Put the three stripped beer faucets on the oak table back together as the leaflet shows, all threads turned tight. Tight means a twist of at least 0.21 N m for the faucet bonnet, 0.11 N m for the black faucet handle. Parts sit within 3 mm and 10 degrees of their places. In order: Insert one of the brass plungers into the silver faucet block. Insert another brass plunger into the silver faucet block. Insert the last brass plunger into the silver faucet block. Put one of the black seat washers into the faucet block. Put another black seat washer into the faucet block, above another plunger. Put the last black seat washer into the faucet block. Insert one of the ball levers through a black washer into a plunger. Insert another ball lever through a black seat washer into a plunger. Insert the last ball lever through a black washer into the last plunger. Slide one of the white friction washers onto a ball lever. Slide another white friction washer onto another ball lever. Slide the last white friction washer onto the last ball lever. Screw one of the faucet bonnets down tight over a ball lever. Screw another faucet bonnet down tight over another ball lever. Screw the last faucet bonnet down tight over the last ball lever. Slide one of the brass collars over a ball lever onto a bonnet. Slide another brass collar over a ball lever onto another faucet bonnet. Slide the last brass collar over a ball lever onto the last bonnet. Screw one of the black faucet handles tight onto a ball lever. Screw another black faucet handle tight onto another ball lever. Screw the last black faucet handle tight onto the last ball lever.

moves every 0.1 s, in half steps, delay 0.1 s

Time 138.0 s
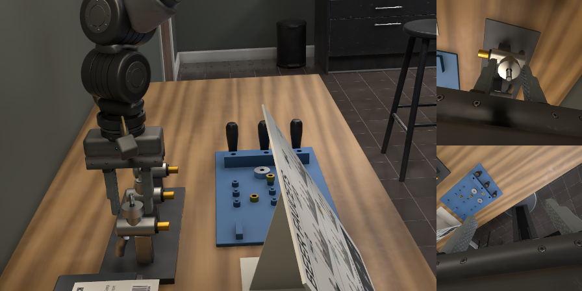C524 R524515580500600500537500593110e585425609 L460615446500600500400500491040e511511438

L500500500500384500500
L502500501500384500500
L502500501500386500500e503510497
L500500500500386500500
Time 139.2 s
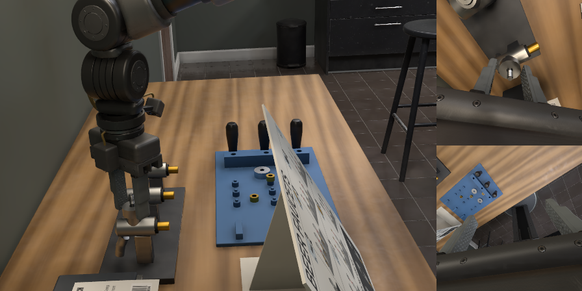C524 R524515580500600500537500593110e585425609 L460615446500600500580500441040e514520436

L500500500500386500500
L502500501500386500500e500506500
L499498502500384500500
L499498502500386500500
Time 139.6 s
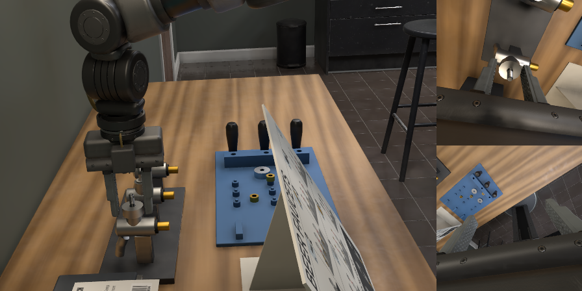C524 R524515579500600500537500593110e585426609 L460615446500600500596500527040e515523436

L502500501500386500500
L500500500500386500500
L502500501500384500500
L502500501500384500500
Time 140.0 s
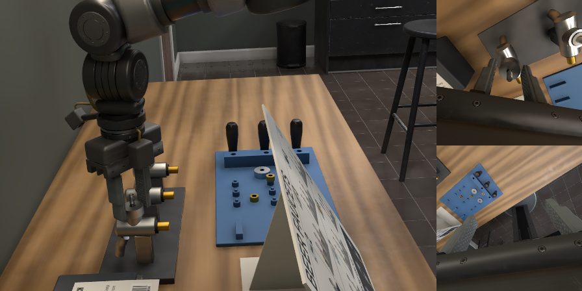C524 R524515580500600500537500593110e585426609 L460615446500600500556500583040e515525436

L500500500500384500500
L500500500500386500500
L499500502502386501500
L502500501500386500500
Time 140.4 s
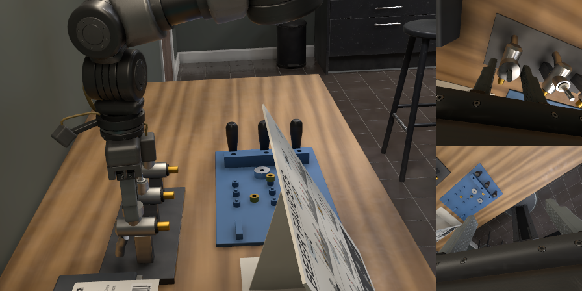C524 R524515579500600500537500593110e585426609 L460615446500600500478500598040e516528436

L500498500500408500500
L500498500500452500500
hold
hold
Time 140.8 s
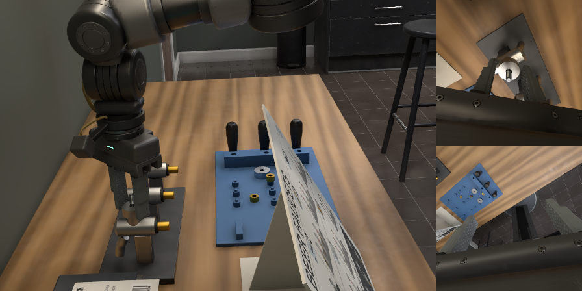C524 R524515579500600500537500593110e585426609 L460615446500600500427500568040e516530437

L502500501500502500461
hold
hold
hold
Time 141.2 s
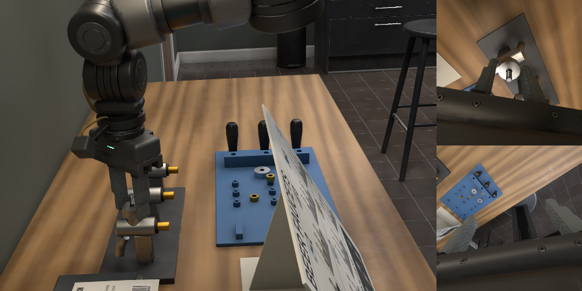C524 R524515580500600500537500593110e585426609 L460615446500600500426500568033e517530436

hold
hold
L500500500500524500500
L500500500500566500500e496486499
L500500500500600500500
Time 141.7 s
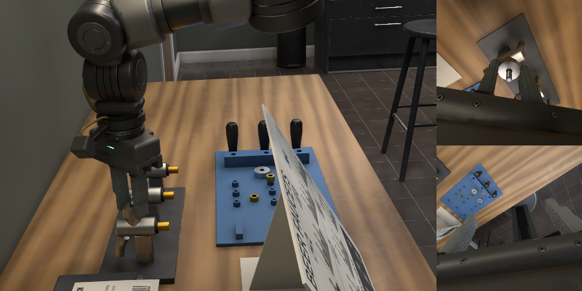C524 R524515580500600500537500593110e585426609 L460615446500600500430500571032e517530437

L500500500500612500500
L500500500500614500500
L500500500500616500500
L500500500500614500500
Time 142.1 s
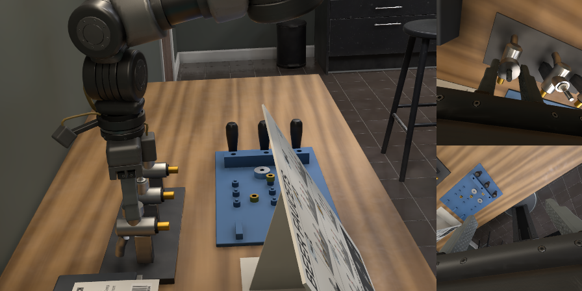C524 R524515580500600500537500593110e585425609 L460615446500600500497500600032e516527436

L500500500500614500500
L500500500500616500500
L500500500500616500500
L500500500500614500500
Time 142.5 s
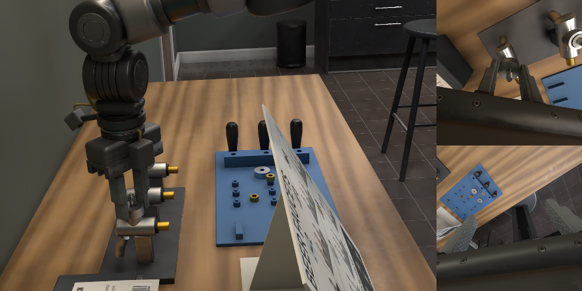C524 R524515580500600500537500593110e585425609 L460615446500600500570500571032e515525436

L500500500500616500500e494480500
L500500500500616500500
L498500499500616500500
L498500499500614500500
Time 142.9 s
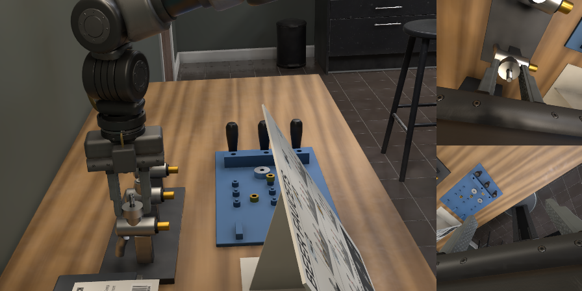C524 R524515580500600500537500593110e585425609 L460615446500600500600500498032e515522436

L498500499500616500500
L498500499500614500500
L498500499499614502500
L498500499499614502500
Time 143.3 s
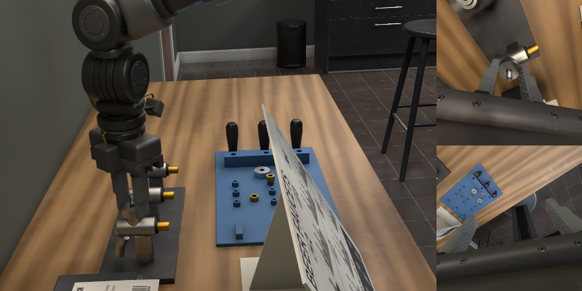C524 R524515580500600500537500593110e585425609 L460615446500600500561500421032e514519436

L498500499499614502500
L498500499500616500500
L498500499500616500500
L498500499500614500500e496478505
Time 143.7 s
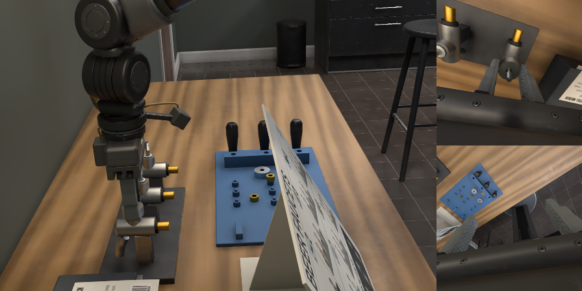C524 R524515580500600500537500593110e585425609 L460615446500600500494500400032e513517436

L498500499500616500500
L497500501500614500500
L497500501500616500500
L497500501500590500500
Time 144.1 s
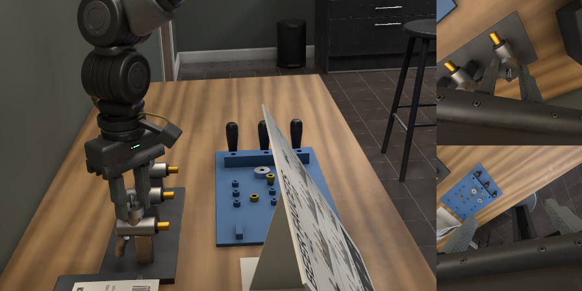C524 R524515580500600500537500593110e585425609 L460615446500600500418500442032e512512438

L497500501500550500500
hold
hold
hold
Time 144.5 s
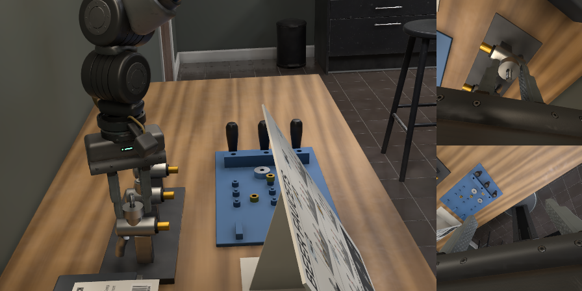C524 R524515580500600500537500593110e585425609 L460615446500600500404500471032e511511438

L499500502500544500500
L499500502500588500500
L499500502500612500500
L499500502500606500500
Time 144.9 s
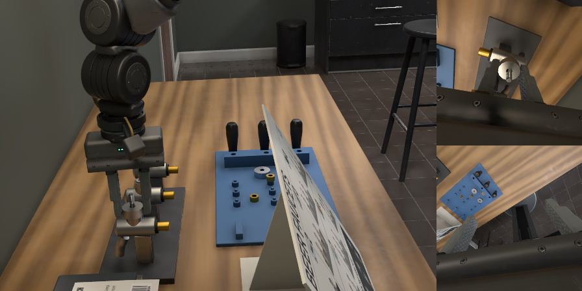C524 R524515579500600500537500593110e585425609 L460615446500600500400500500032e511510438

L499500502500570500500
hold
hold
hold
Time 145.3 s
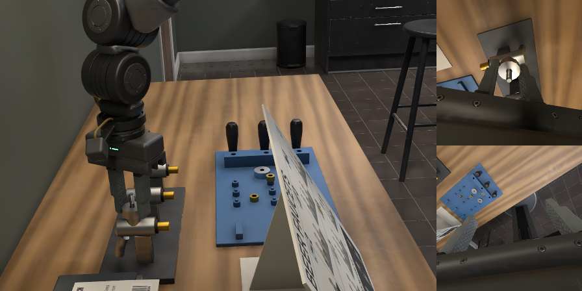C524 R524515579500600500537500593110e585425609 L460615446500600500413500549032e510508439

L500500500500500500510
L500500500500500500507
hold
L500500500
L500500500500476500500
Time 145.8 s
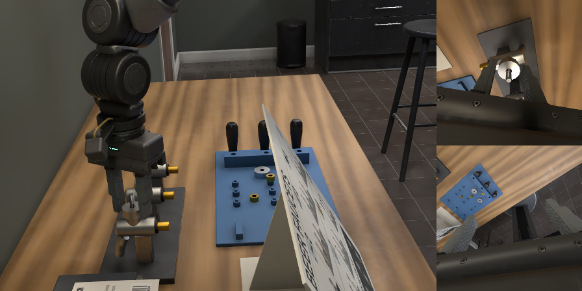C524 R524515580500600500537500593110e585425609 L460615446500600500413500549039e510508439

L500498500500432500500
L500498500500398500500
L502500501500388500500
L502500501500386500500
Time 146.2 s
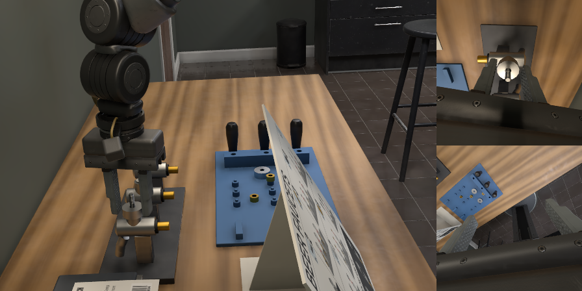C524 R524515580500600500537500593110e585425609 L460615446500600500401500512039e511510439

L501500498500386500500
L500500500500384500500
L500500500500384500500
L500500500500386500500e505508497
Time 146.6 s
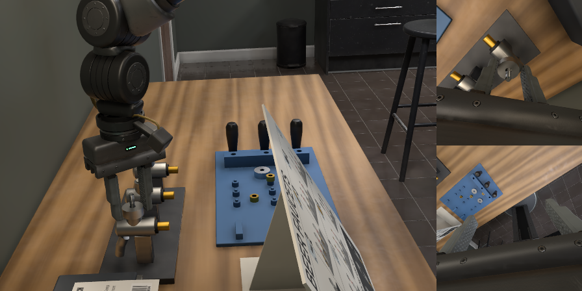C524 R524515580500600500537500593110e585425609 L460615446500600500423500436039e512514437

L502500501500386500500
L501498503500386500500
L502500501500384500500
L500500500500384500500
